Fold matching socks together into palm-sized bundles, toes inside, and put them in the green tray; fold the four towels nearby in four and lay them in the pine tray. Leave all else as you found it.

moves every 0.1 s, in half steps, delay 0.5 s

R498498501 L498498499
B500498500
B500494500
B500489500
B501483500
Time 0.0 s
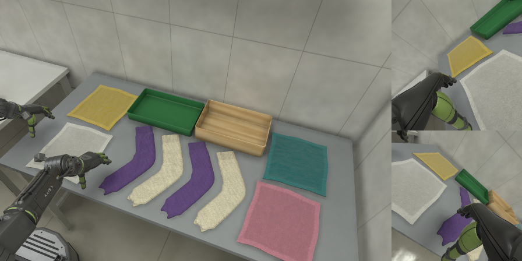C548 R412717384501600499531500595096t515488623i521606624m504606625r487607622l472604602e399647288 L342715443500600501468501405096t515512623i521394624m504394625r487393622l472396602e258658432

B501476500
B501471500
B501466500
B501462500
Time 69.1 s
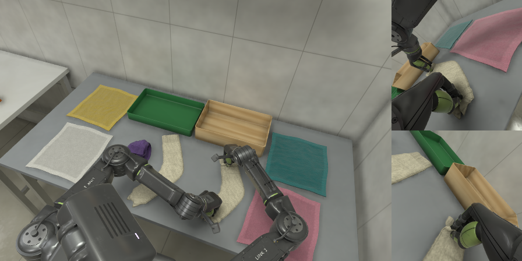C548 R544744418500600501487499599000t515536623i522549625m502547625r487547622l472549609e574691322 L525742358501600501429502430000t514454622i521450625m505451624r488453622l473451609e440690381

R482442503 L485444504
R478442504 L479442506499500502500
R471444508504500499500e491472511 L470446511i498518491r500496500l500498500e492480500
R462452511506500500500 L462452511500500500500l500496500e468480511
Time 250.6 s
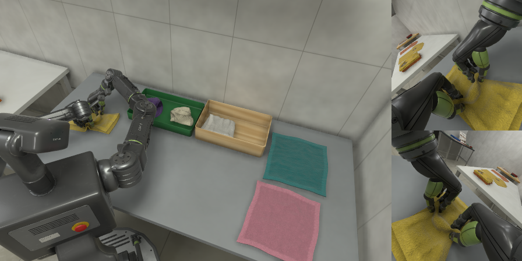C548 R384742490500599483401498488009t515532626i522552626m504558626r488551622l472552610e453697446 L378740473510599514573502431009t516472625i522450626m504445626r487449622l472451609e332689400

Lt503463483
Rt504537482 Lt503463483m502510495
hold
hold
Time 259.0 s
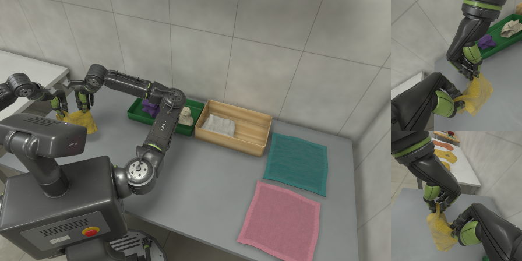C548 R393699452484596476434508575002t513538625i522552626m503556626r488548622l473549609e491673434 L375697447506599491476492403004t519467625i522448626m505450624r487453621l473451609e308670384

B490484474
B496493487
B499492491
B500481481
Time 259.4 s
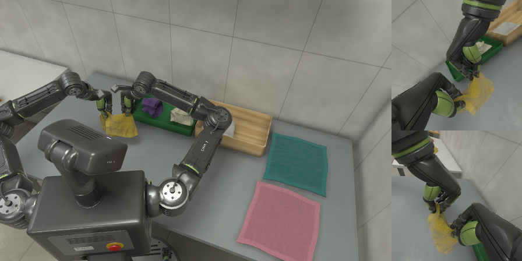C548 R439699447479596480450508586001t513538624i522552626m503556626r488548622l473549609e530673410 L421697446503599490457492410003t519467625i522448626m505450624r487453621l473451609e341670398

B500466466
L519496495501500502500 B499455454
R521496494 B498447447
B497444444
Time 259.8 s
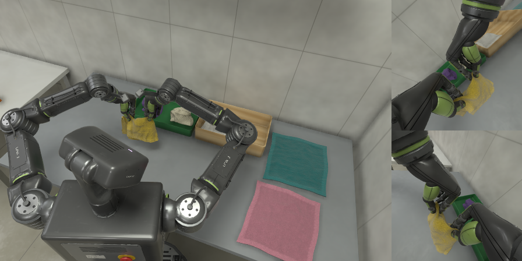C548 R458699442477596481458508591002t513538624i522552626m505557626r488547622l473549609e545673397 L440697442502599490449492414003t520467625i522448626m505450624r487453621l473451609e356670402

B498446446
B498453452
B499462461
B499474474
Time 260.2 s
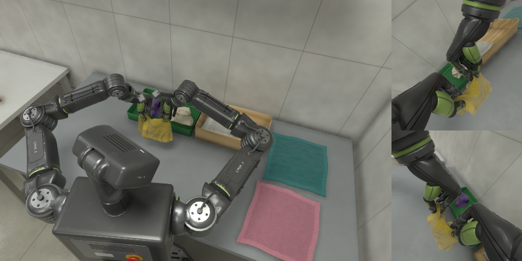C548 R481699441477596483467508594002t513538624i522552626m505557626r488547622l473549609e565673387 L462697443502599489442493419003t520467625i522448626m505450624r487453621l473451609e377670410

B500488488
hold
hold
hold
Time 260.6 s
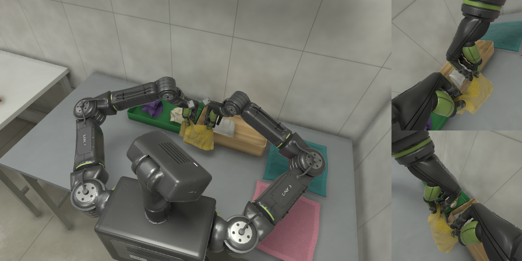C548 R524699431474596488482508598001t512539624i522552626m505558627r488547622l473549609e597673365 L507697436500599489429492430003t520467625i522448626m505450624r487453621l473451609e415670418

hold
hold
hold
hold
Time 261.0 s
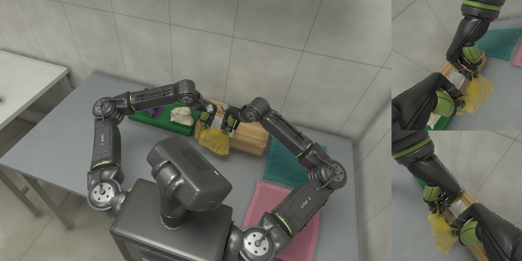C548 R536699427473596489487508599001t512539624i522552626m505558627r488547622l473549609e606673358 L519697433499599489426493433003t520467625i522448626m505450624r487453621l473451609e426670419

hold
hold
R499498498 L499498498
hold
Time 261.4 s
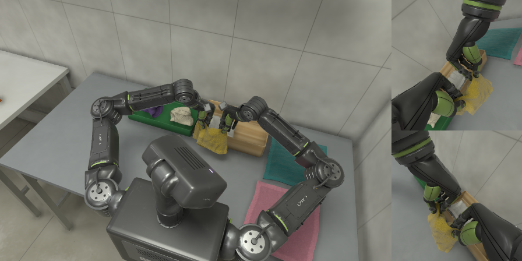C548 R536699428473596489487508599001t512539624i522552626m505558627r488547622l473549609e606673358 L518697433500599489426493433003t520467625i522448626m505450624r487453621l473451609e427670419

hold
hold
hold
hold
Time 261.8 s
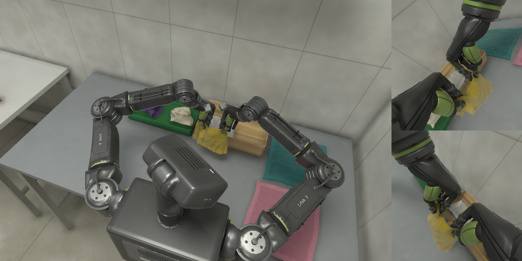C548 R536699428473596489487508599001t512539624i522552626m505558627r488547622l473549609e606673358 L518697433500599489426493433003t520467625i522448626m505450624r487453621l473451609e427670419

hold
hold
hold
hold
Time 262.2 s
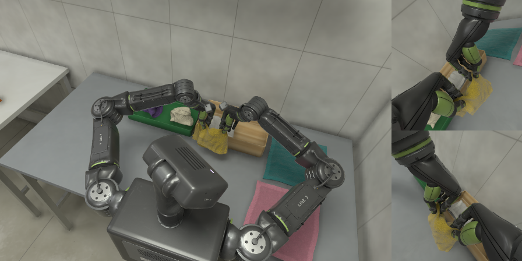C548 R536699428473596489487508599001t512539624i522552626m505558627r488547622l473549609e606673358 L518697433500599489426493433003t520467625i522448626m505450624r487453621l473451609e427670419

hold
hold
hold
hold
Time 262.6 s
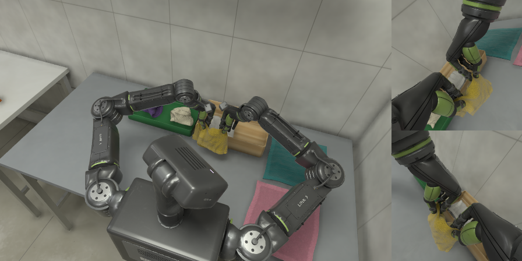C548 R536699428473596489487508599001t512539624i522552626m505558627r488547622l473549609e606673358 L518697433500599489426493433003t520467625i522448626m505450624r487453621l473451609e427670419

R503512497498500501500 L501514498498500501500
R508530498 L504530499496502501500
R511540503496502501500 L507540504496502501500
R513540509494502502500 L507542510494500502500
R512534521494502502500 L508536523494500502500
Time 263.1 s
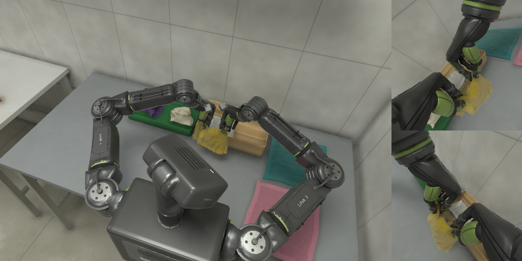C548 R536699428473596489487508599001t512539624i522552626m505558627r488547622l473549609e606673358 L518697433500599489426493433003t520467625i522448626m505450624r487453621l473451609e427670419

R514528534494500502500 L510528535496500501500
R514520542496500501500 L510522541497500503500
R515516544 L510518543
R516512543498500501500 L513514544498500501500
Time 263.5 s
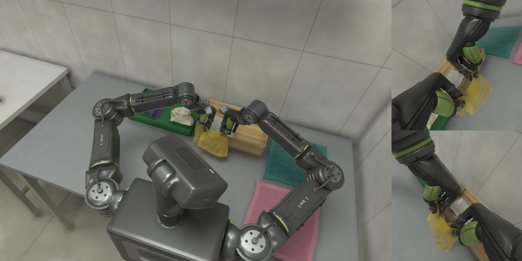C548 R537704428473595487487510599001t512539624i522552626m505558627r488547622l473549609e607676358 L519702434499599487426491434003t520467625i522448626m505451624r487453621l473451609e427673420

R515508544498500501500 L513510546m500507497
R515508546 L511508547498500501500
R517508545e474500526 L511510545
R516512543e477498521 L513514544e532502501
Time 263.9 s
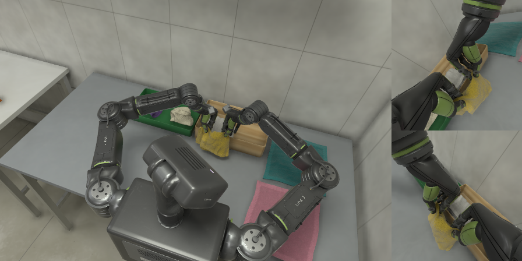C548 R540711435471594483488514598001t512539624i522552626m505558626r488547622l473549609e605680361 L522709440498599483426487434003t520467625i522448626m505451624r487453621l473451609e431677421

R516514541 L512516542504502499500t500463483e527502501
R516518541504502499500 L510518541e523504500
R513524540506500498500 L509526539506500498500e523514500
R513522540508500498500 L509524539508500498500
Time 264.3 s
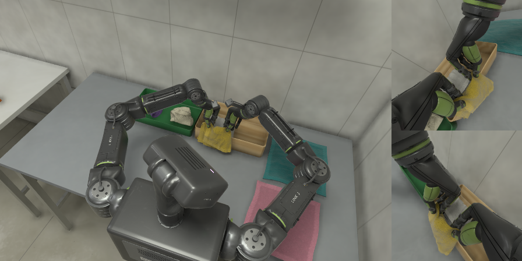C548 R543714444471594482487515598001t512539624i522552626m505558626r488547622l473549609e600681365 L525712450497598481426485434003t520467625i522448626m505451624r487453621l473451609e437679421

R513526538508500498500 L509528539508500500500
R515522537509500495500 L511524538510500497500
R514524535511502495500 L508528537512500497500
R512524536513502496500 L508526535513500496500
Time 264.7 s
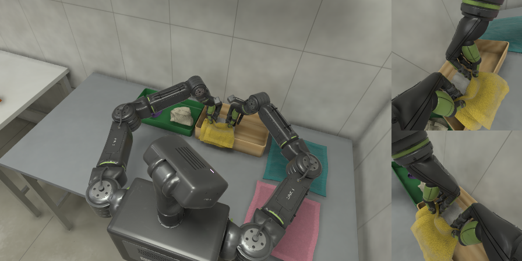C548 R546718454471594482488515598001t512539624i522552626m505558626r488547622l473549609e595682370 L528716460498598482425486435003t520467625i522448626m505451624r487453621l473451609e443680421

R514522535515500496500 L508524535513500496500
R513516532515500496500 L507520533515500496500
R510514528515500496500 L506516529515500496500
R508510523513500496500 L505512524513498496500
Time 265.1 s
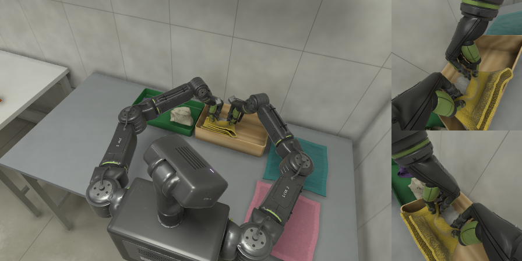C548 R549724463473595487488510599001t512539624i522552626m505558626r488547622l473549609e591685373 L531722468499599487425491434003t520467625i522447626m505451625r487453621l473451609e448683421

R507506517511502495500 L503508518512500497500
R505502509 L501504510
hold
hold
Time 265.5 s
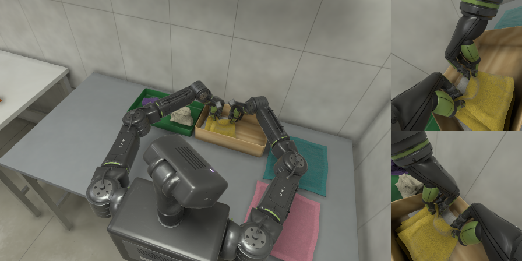C548 R552729471476597496488501599001t512539624i522552626m505558627r488547622l473549609e588689375 L534727476502600496425499434003t520466625i522447626m505451625r487453621l473451609e451687421

hold
hold
Rt506530486i497480491m500489495r500502500l499501501 Lt499468485i497522490m499506496r500498500l499498500
R502498499t504514493i498493496m500496496r500507500l498507501 L496500499t497482493i498508497m499497499r500492501l499494501
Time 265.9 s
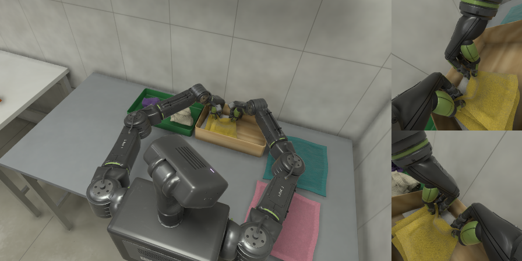C548 R553732475478598503488494599001t512539624i522553626m505558627r488547622l473549609e587690376 L535730481505600504425506434002t520466625i522447627m505450625r487453621l473451609e452689421

Rt503495499i499509500m499505498r500517500l499513501 Lt495500499i499493499m499489500r500485501l498486501
R499500498t503488500i499513500m500507498r500514500l500515500 Lt495507500i499493499m501489500r499481501l500484500
Rt503486501i500515499m500507499r500510499 Lt495509500i500490498m501486500r500487500l500489500
R498498499i500509499m500505500r500507500l501506499 L499498498t496509500i500489498m500491500l501494499
Rt500496500i500502499m500501500l501505499 Lt498504500i500493499m500495500l501496500
R498494499t500500501 L501496498t500501500i500498500
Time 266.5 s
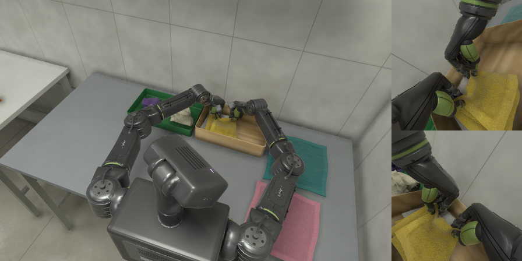C548 R553732475478598503488494599003t512539624i521554626m504560626r488550621l472553610e587690376 L535730481505600504425506434004t520465625i521444627m504447625r487449622l472448610e452689421

R500492500i500498500r500501500l500502500 L500494500t501498500i500502501m500501500
R500490500t500504500r500496500l500496500 L500490500t501494499i500499500m499500500r500502500l500501500
R498490501t500509498i500497499m500498500r500495500 L500488500t501489498i500501500m500501500
R498488501t500509498i500497499r500495500l500495500 L502486499t501487497i500503499m500502499r500503500l500502500
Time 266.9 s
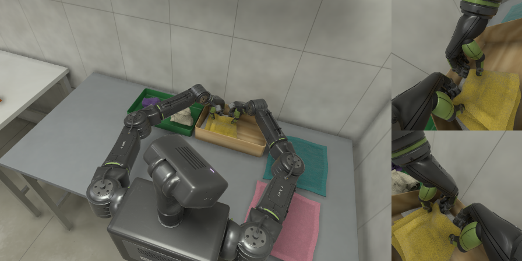C548 R553732475479598503488494599026t515526624i521569625m504567625r488565621l472566609e587691376 L535730481504600504425506434026t514474624i521433625m504433625r487433622l472434609e452689421

R499482498t500497500i500500501m500501500r500503500l500503500 L500482500t500503501i500502501m500501501r500499500l500499500
R501476498i500502501 L499476498m500500501
R501468498 L498470499m500499501
R498464494 L497466497
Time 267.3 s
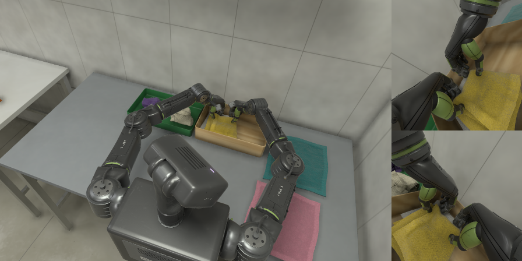C548 R553731476479598503488494599023t515528625i521566625m504566625r488565622l472567609e586690376 L535729482505600504425506434024t515471624i521432625m504433625r487434622l473432610e452689420

R499456488e507476496 L491458492t500502500e494476500
R501450481e514472492 L488450487e488474501
R500446477 L484446482e482474501
R499448473 L483446478
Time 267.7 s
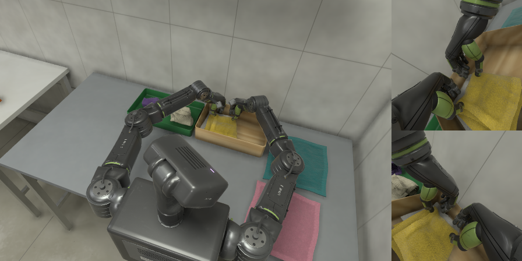C548 R554727476479598503488494599023t515529624i521566626m504566625r488566622l472568609e586689376 L536725482505600504425506434021t515470624i521434626m504434626r487434622l472432610e453687420

R498454471 L485452477
R497460474 L488462479
R495472476 L490472480
R496478480 L489478482
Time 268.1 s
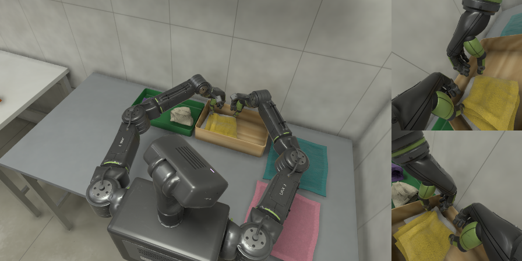C548 R554718474479598504488494599025t515527624i521566625m504567625r488567622l472569609e588684375 L534716480505600504425506434024t515473624i521434626m504433626r487434622l472432610e451682421

R499488488 L492486488
hold
hold
hold
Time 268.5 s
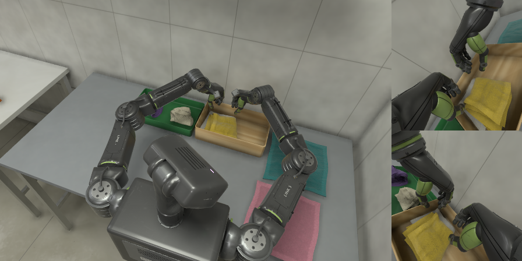C548 R553709468479598504489494599025t515527624i521566625m504567625r488567622l472569609e592679372 L531707476505600504425506434024t515473624i521434626m504433626r487434622l472432610e446678421

R497498497
hold
hold
L501496498
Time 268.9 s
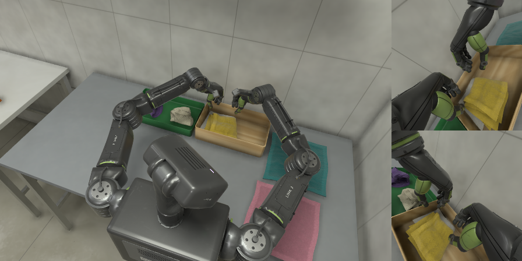C548 R553707467479598504489494599025t515527624i521566625m504567625r488567622l472569609e594678371 L530705474505600504425506434024t515473624i521434626m504433626r487434622l472432610e444676421

hold
hold
hold
R498498494500496500500t500488500i500512500m500512500r500511500l500513500 L489500491500490500500t500511500i500489500m500489500r500490500l500488500
R495498489499494498500t500484500i500516500m500515500l500517500 L479500483500482500500t500516500i500483500m500486500r500483500l500485500
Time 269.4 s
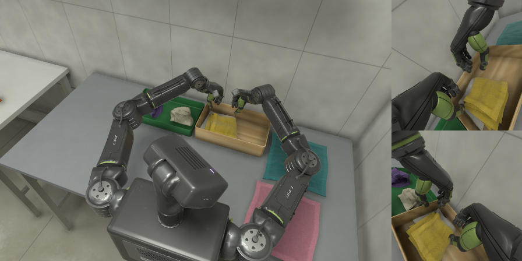C548 R553707466479598504488494599025t515527624i521566625m504567625r488567622l472569609e594678371 L530705474505600504425506434024t515473624i521434626m504433626r487434622l472432610e444676421

R494500485501494496500m500514500r500512500 L471500479500476500500t500515500m500485500
R493500483500494494500t500492500r500509500 L468500476500474500500i500492499l500492499
R493502483500492494500 L463502473500472500500
R492500486500490494500i500501500 L463502471498470501500e472488498
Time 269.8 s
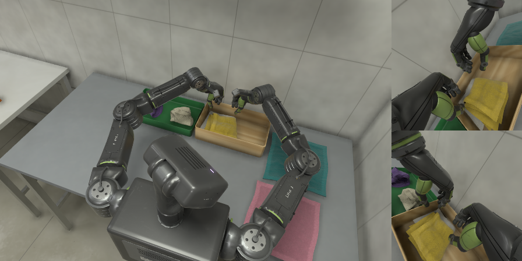C548 R553707466479598504488494599025t515527624i521567626m504567625r488567622l472569609e594678371 L530705474505600504426506433025t515473624i521434626m504433626r487433622l472432610e444676421

R492502486500490494500 L462500469498468501500
R490502486500490494500 L463498467498468501500
R492502488500492494500 L463502465499468502500
R490500488500492494500 L463502465499468502500
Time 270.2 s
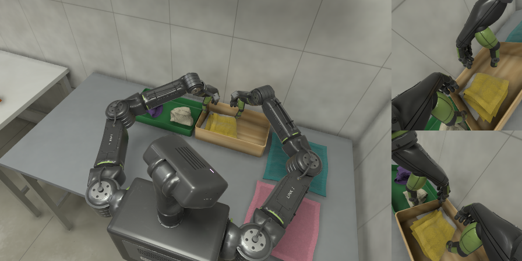C548 R552707464482598503483494598056t515511624i521582625m504582625r488582622l472585609e595678370 L524705469504600505439506421057t515489625i521417626m504417626r487417622l472416609e438676421

R491500490500492494500 L465500464498468501500
R491502490500490494500 L465500464498468501500
R489502491500490494500 L467500464499468502500
R488502493500492494500 L469502463499470502500e495488497
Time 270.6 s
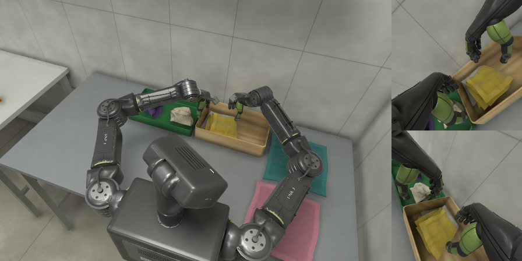C548 R551708461486599502475495597057t515511624i521583626m504583625r488584622l472585609e596679369 L516706463503600504460505408058t515490624i521417625m504417626r487417622l472414609e431673420

R490500494500492494500 L471502465498474501500
R490500494500492494500 L474500466498474501500
R490500494503494495500 L477500469498476501500
R491500496503494495500 L480500473498480501500
